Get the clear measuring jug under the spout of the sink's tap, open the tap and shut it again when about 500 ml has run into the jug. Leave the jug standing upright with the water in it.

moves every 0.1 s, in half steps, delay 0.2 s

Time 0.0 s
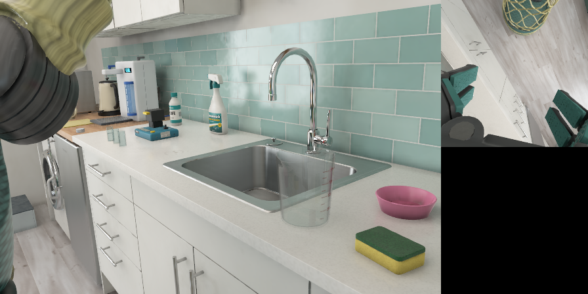C514 R393503490500600500401500516112e485404425

hold
R514502497499502502500
R539508492497504501495
R568512487496508502500
R592516483493510503500e574524462
R604518479492510505497e584530454
R607520479492510505494e586536451
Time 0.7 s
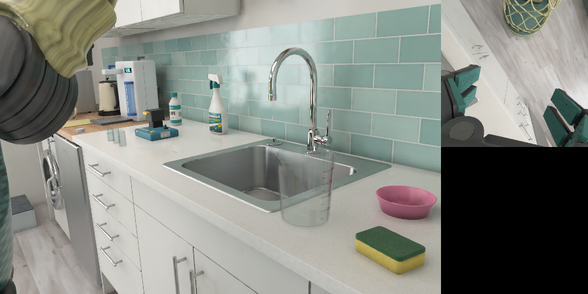C514 R406506488498600497402499522107e497408420

R608520480491512503500e586540448
R608520480492512502497e580544447
R608520480492512502500e579546444
R608520480492512502500e575548443
R608520480492512502497e571550441
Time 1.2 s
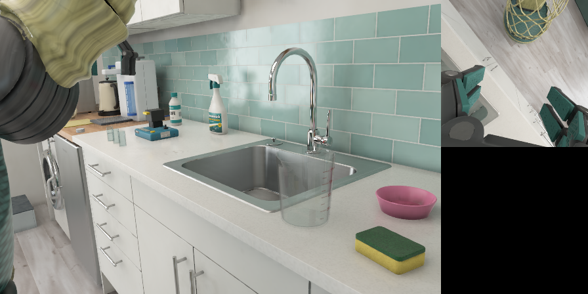C514 R435511483493599490405496532098e521420406

R608520480491512503494e568554439
R608520480492512502500e562556440
R607520481492512502497e557558442
R609518482492510502500e554560442
R610520481492510502497e550562442
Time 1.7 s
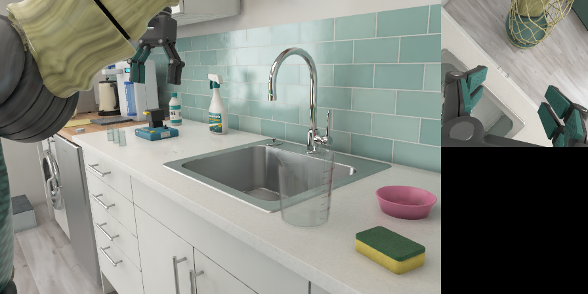C514 R465517477487598484410495543088e539436389

R608520480492512502500e544560443
R608518480492512502500
R607518481492512502497
R609520482492512502494e545600456
R609520482492510502500e545612460
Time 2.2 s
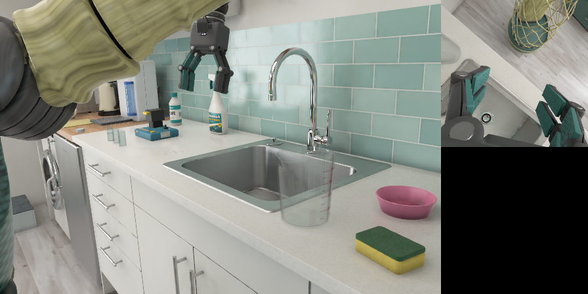C514 R494522472481596479415495553082e552454374

R613522480492510502497
R611520479490512501500
R606516480490512501497
R605516482492512502500
R606518483492512502497
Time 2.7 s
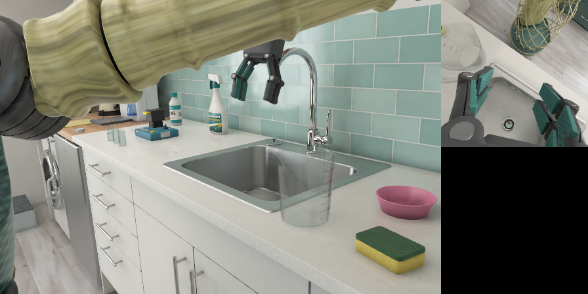C514 R524528467474593474421496562073e560478363

R608520480492510502500e508550484
R608520480492510502497e507544490
R608528477492512502500
R606534476492512502500
R581550471493510500500
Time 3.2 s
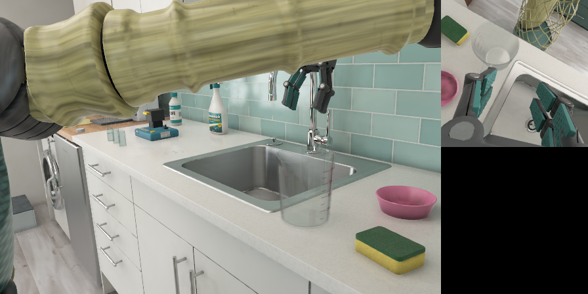C514 R553534461468590471429497570067e563491358

R542568468493506500500e505562482
R510568470
R491554477
R483526489
R482508498
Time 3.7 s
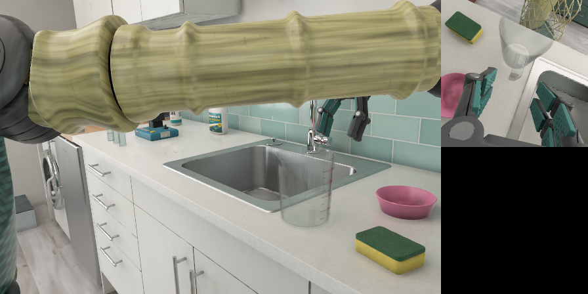C514 R565551454464588468433499574067e563505354

R484496502
hold
R484494502501502498494
R482504498
R478520493500500500489
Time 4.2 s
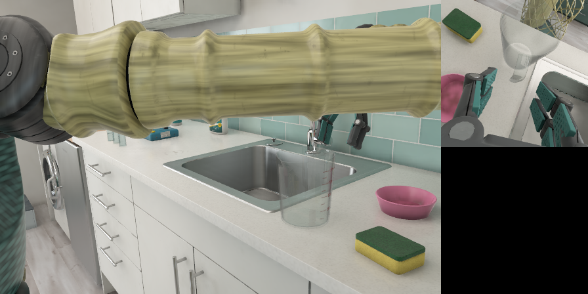C514 R564552453465588469433500574062e563506353

R474538488
R471552482500498500495e498538477
R474552481
R480544483500498500500
R489530491
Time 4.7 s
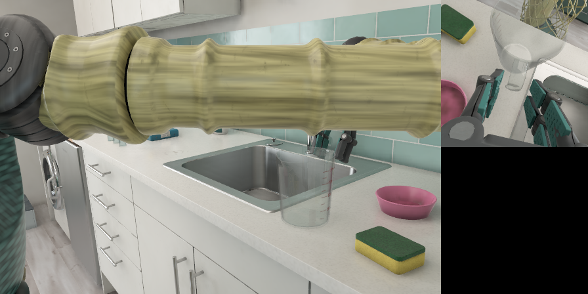C514 R558562449466588468432500573046e563513349

R498514496
hold
R500502500500500500460
R500502500500500500460
R502502501500500500460
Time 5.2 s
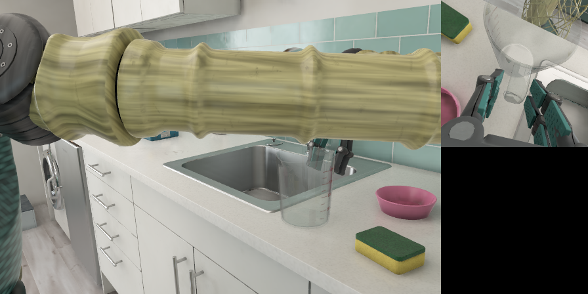C514 R556565448466588468432500573045e562516347

R503502499500500500470
hold
R502490501
R501470503
R500456507
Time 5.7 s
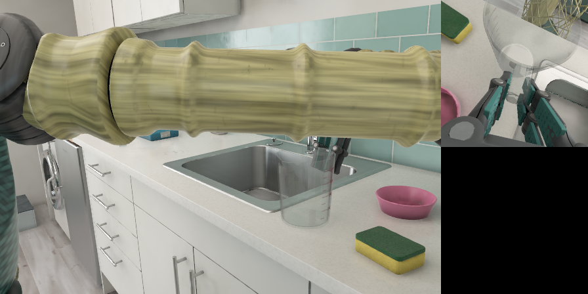C514 R556565448466588468432500573021e562516347

R500454507
R500466504
hold
R496496500
hold
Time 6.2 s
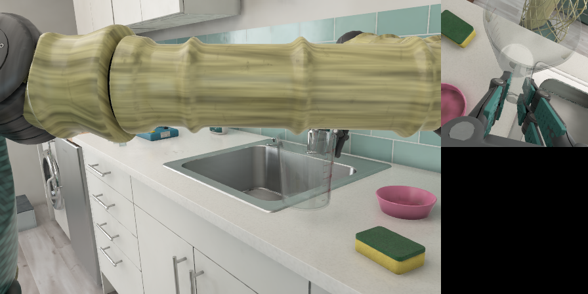C514 R557556449466589468432500573021e563513348

R497498501499500502500
hold
R496498502497502501500
R496498514498514499500
R496498528500524500500
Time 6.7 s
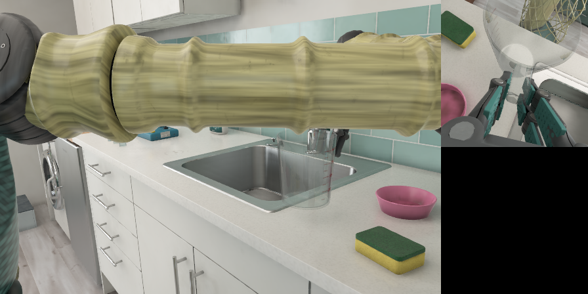C514 R557556450465588468432500573021e563512349

R495498537499532502500
R494498542500536500500
R496498543500538500500
R496496543502538501500
R496496543502538501500
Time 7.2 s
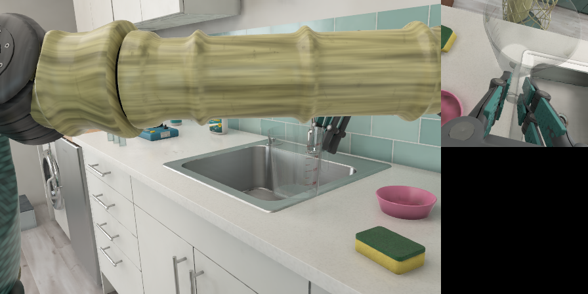C514 R557556459458588479456501590021e563507352

R496498543500538500500
R498498544500538500500
R498498544502538501500
R496496543502538501500
R496498543500538500500
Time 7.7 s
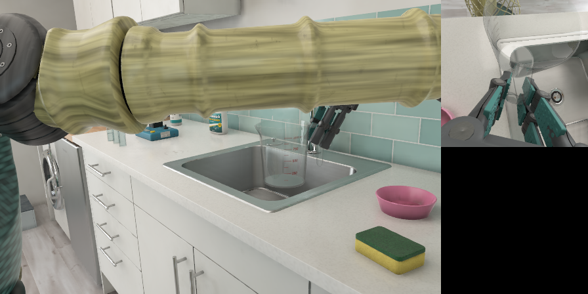C514 R557555471453588495490500599021e563503355

R498500544500538500500
R498502544502538501500
R498504544502538501500
R498506544500538500500
R498512544500538500500
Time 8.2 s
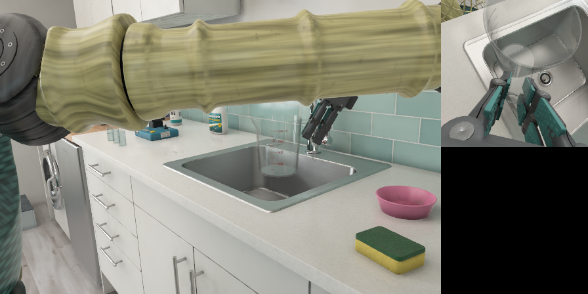C514 R557556483454588511525501597021e563500357

R498518547502538501500
R497524548502540501500
R496532550502540501500
R495550552502538501500
R494566553502536501500
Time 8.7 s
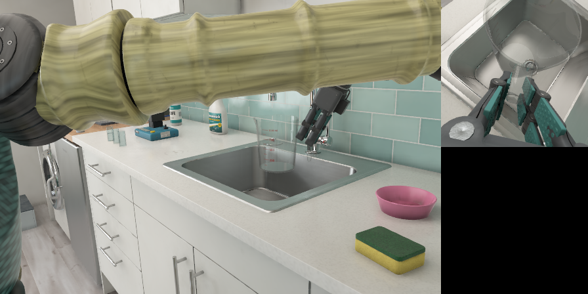C514 R556561495461588526558501582021e563496362

R491584551501530498500
R490596546501522498500
R490602541502520501500
R491604537502518501500
R492602531503514499500
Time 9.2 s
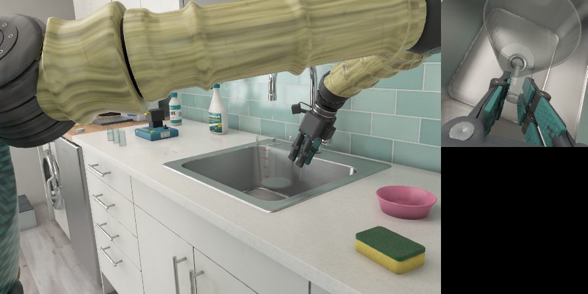C514 R554583509469589535576501564021e562489376

R496596521503510499500
R499576509
R503554499
R504536498502502501500
R505528496
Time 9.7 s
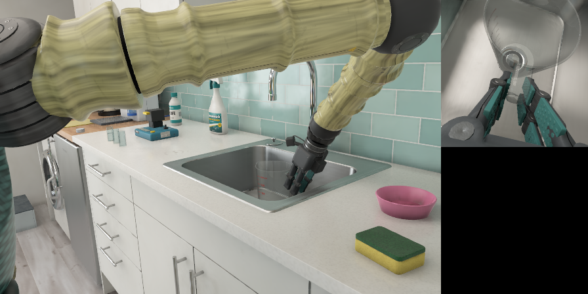C514 R552605514472588538581500559021e560491389

hold
R501504498
hold
hold
R497502501499500497523
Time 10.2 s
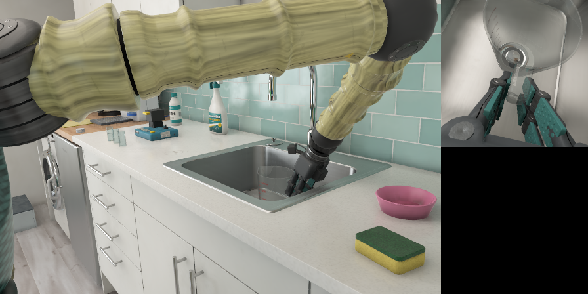C514 R553609514472588539581501558021e561493390

hold
hold
hold
R499494497
R503480492
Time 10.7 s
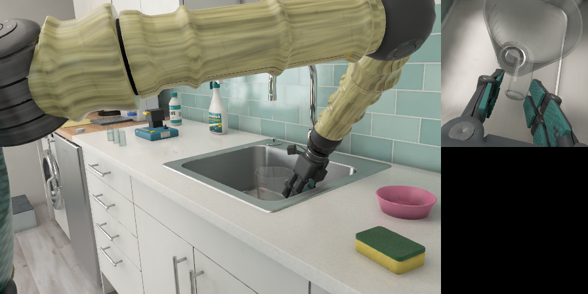C514 R553609514473588539582500558044e560493390

R508460484
R515438474
R520420470
R522408476503500499500
R525404487507502500500
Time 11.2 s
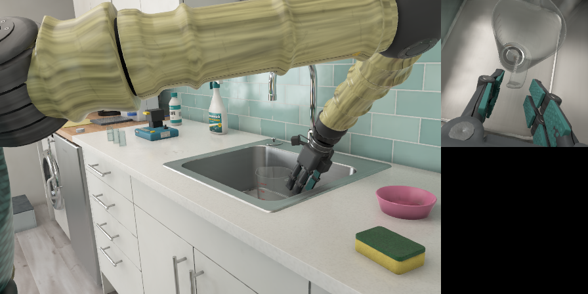C514 R556597509473588539582500558044e562492379

R522400502512502500500
R522398514514502500500
R519396522514502500500
R518398524517504499500
R520400527517504499500
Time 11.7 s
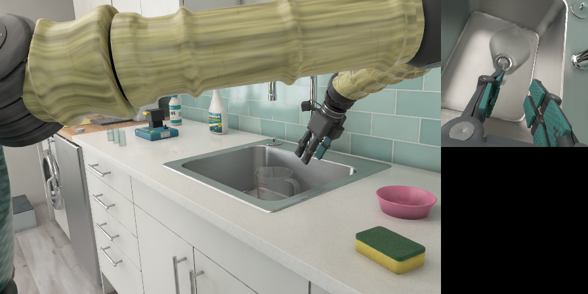C514 R563571510474583549583494556044e563496365

R525402531517504499500
R532410542514502500500
R540426552514502500500
R551450564511502498500
R557470570508502498500
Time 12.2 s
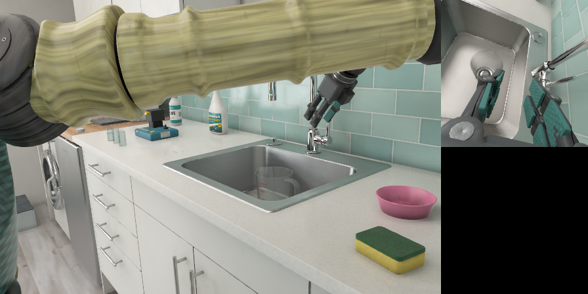C514 R573547520475575561584486552044e563491367

R556488572506502499500
R550500566
R540504549503502499500
R524502532
R510500514
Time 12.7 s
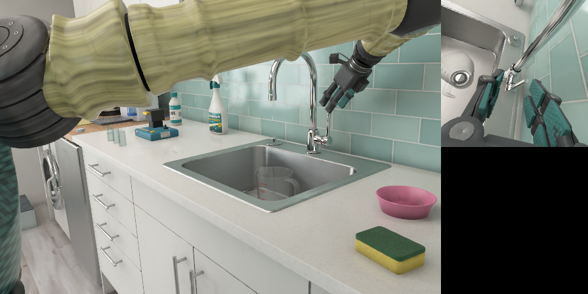C514 R588544537475573564585484551044e559483388

hold
R497502498501502498500
hold
hold
hold
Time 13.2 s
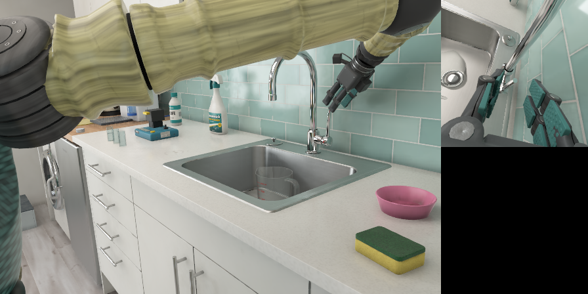C514 R590544539476572565585483550044e559482390

R497500498
R495500497
R496502495
hold
hold
R496500500
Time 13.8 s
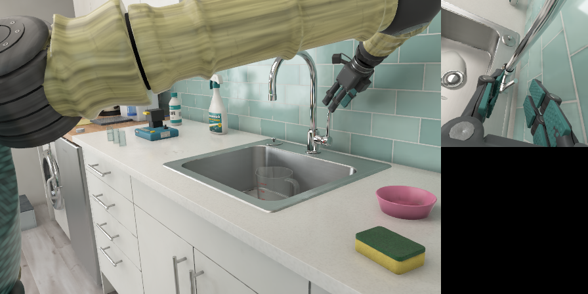C514 R589544539477572565585483550044e559483389

hold
R494508506500500500497
R492520516
R486534529
R482542539500500500495
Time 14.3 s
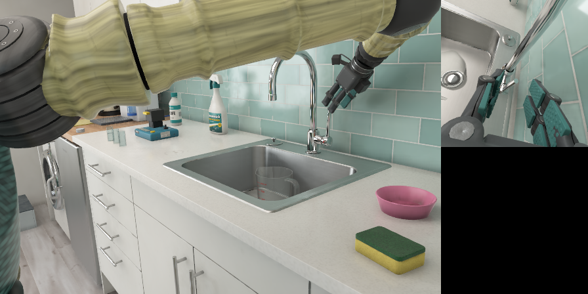C514 R589546540476572565585483550041e559483391

R476540530500500500489
R466530509
R458520487
R454512475
R458516473500500500497
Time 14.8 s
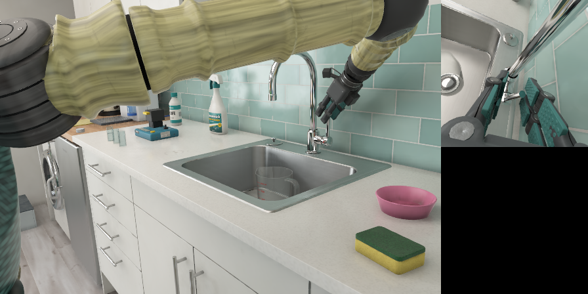C514 R582554545476572565585483550031e558484396

R466520476
R475518484
hold
R492506497
R496504500
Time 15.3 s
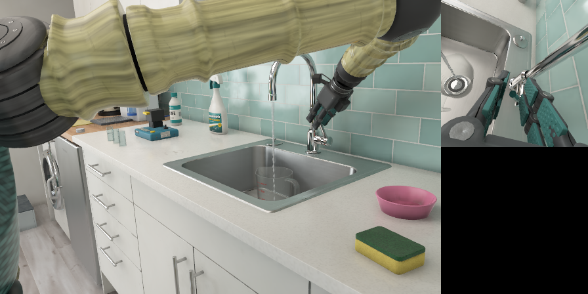C514 R575558540477572566585483549028e560485389

hold
hold
hold
hold
hold
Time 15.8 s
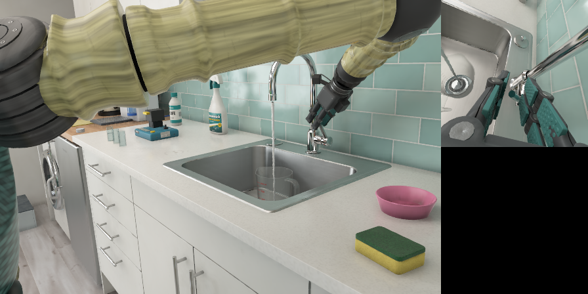C514 R575558540476572565585483550028e560485389

hold
hold
hold
hold
hold
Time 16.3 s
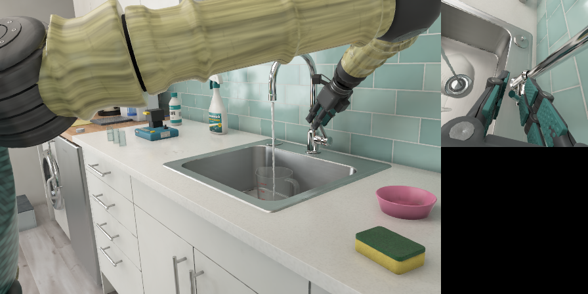C514 R575558540476572565585483550028e560485389

hold
hold
hold
hold
hold
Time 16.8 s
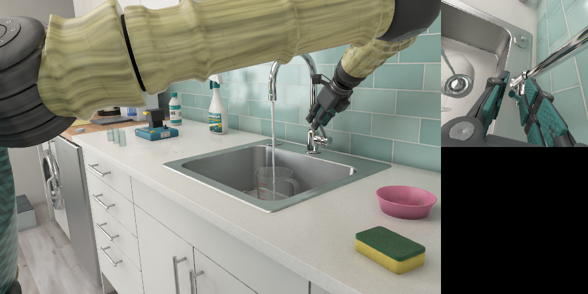C514 R575558540476572565585483550028e560486389

hold
hold
hold
hold
hold
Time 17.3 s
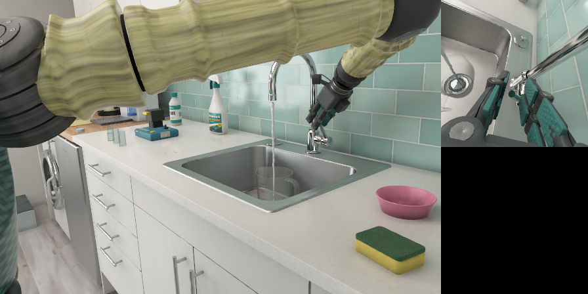C514 R575558540476572565585483550028e560486389

hold
hold
hold
hold
hold
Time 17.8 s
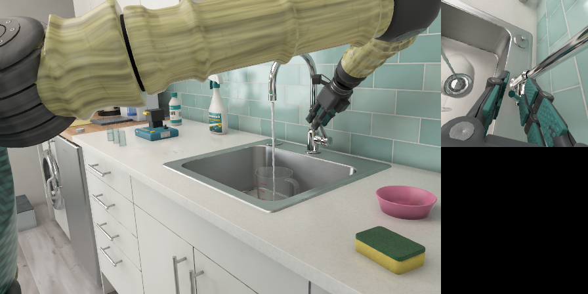C514 R575558540476572565585483550028e560486389

hold
hold
hold
hold
hold
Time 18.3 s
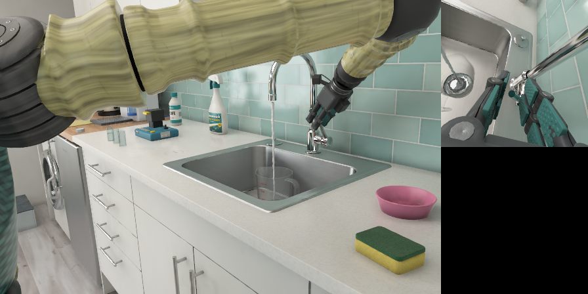C514 R575558540476572565585483550028e560486389

hold
hold
hold
hold
hold
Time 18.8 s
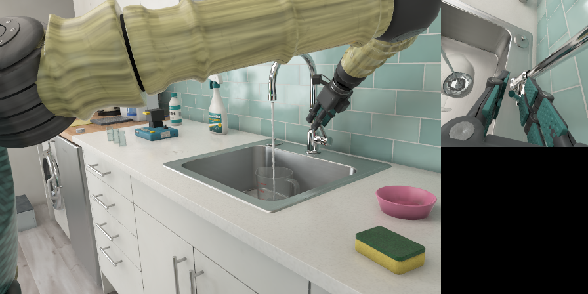C514 R575558540476572565585483550028e560486389

hold
hold
hold
hold
hold
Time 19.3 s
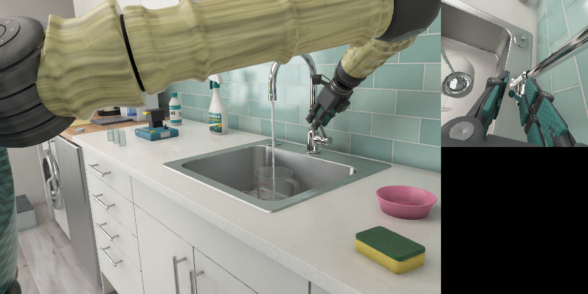C514 R575558540476572565585483550028e560486389

hold
hold
hold
hold
hold
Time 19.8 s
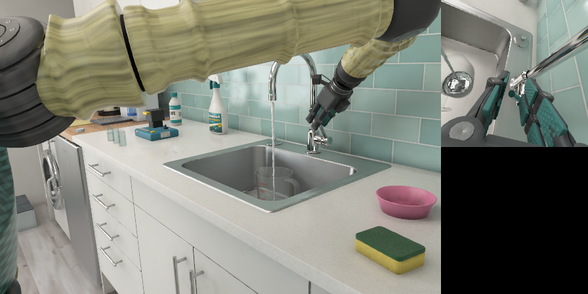C514 R575558540476572565585483550028e560486389

hold
hold
hold
hold
hold
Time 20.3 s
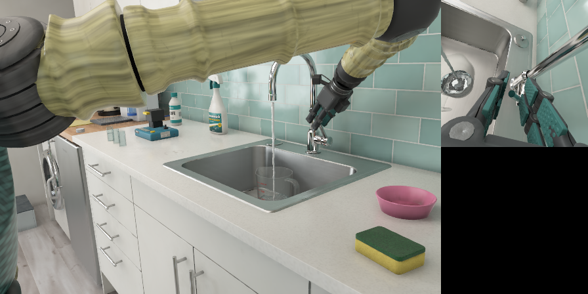C514 R575558540476572565585483550028e560486389

hold
hold
hold
hold
hold
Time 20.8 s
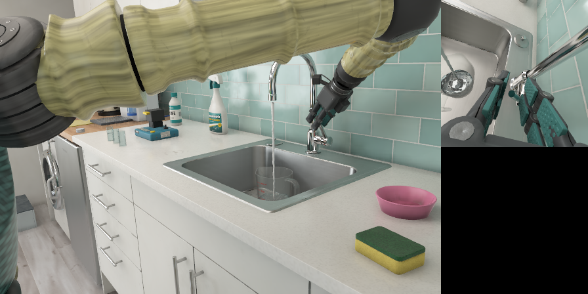C514 R575558540476572565585483550028e560486389

hold
hold
hold
hold
hold
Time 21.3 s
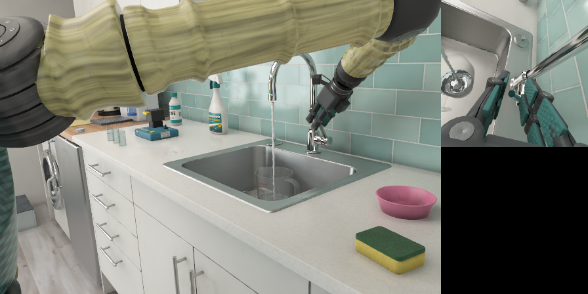C514 R575558540476572565585483550028e560486389

hold
hold
hold
hold
hold
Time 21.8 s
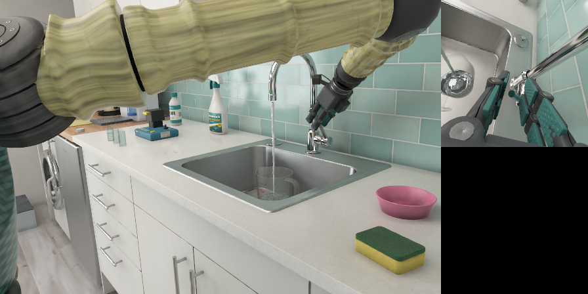C514 R575558540476572565585483550028e560486389

hold
hold
hold
R497500501
R509494508
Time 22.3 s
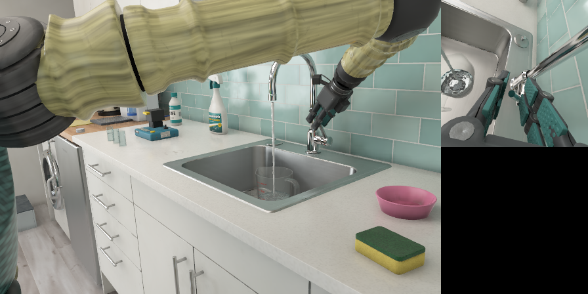C514 R575558540476572565585483550028e560486389

R524486518
R540480531e490498546
R549482534
R548490533
R537498524
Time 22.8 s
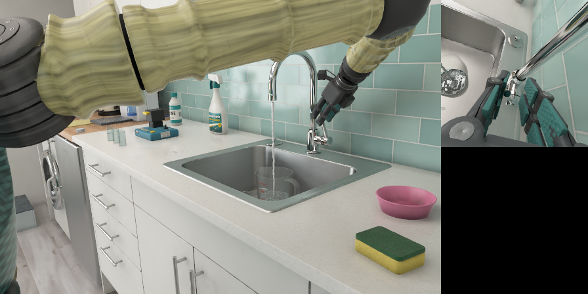C514 R582554546476572565585483550028e557485397

R523500512
hold
Re502510497
R506502499
hold
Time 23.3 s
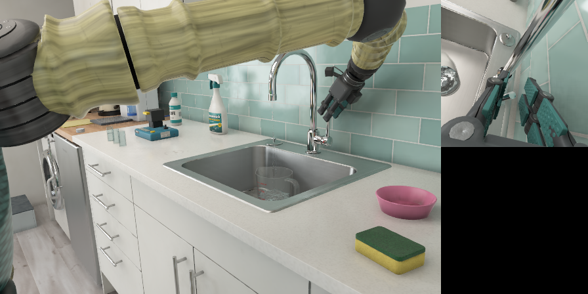C514 R587553549475572565585484550028e556487403

R503500499499500497514
R500498496
R498494489501500498516
R495480478
R500466467501500498506
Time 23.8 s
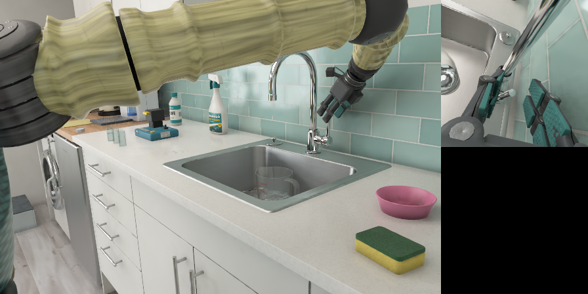C514 R588554548476572565585483550046e557487401

R503452454
R504446443500500500512
R502446437
R501452439500500500507
R498464451
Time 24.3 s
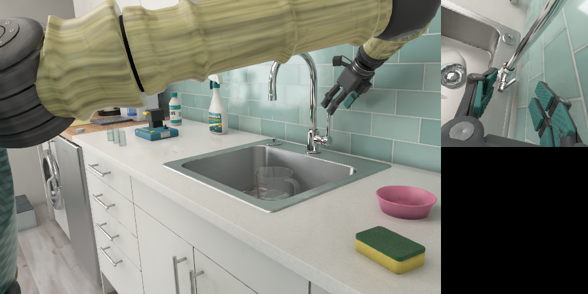C514 R590542535476572566585483550064e560485385

R496476469
R493486486
hold
hold
hold
